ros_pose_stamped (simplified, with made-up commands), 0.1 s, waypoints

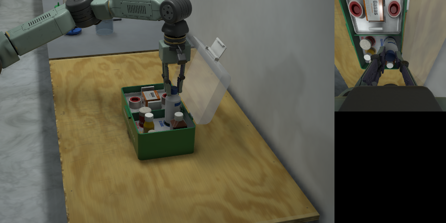R 711 -359 176, 0 0 -100, 96 -27 0, 24. Base. Camera 15 -1486 883, 44 74 -51, 86 -50 2
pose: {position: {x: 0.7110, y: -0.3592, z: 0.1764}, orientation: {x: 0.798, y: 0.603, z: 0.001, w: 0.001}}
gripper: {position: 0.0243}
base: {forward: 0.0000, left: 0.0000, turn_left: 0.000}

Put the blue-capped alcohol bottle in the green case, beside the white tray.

pose: {position: {x: 0.7096, y: -0.3587, z: 0.1673}, orientation: {x: 0.798, y: 0.603, z: 0.000, w: 0.002}}
gripper: {position: 0.0219}
base: {forward: -0.0003, left: 0.0002, turn_left: 0.000}
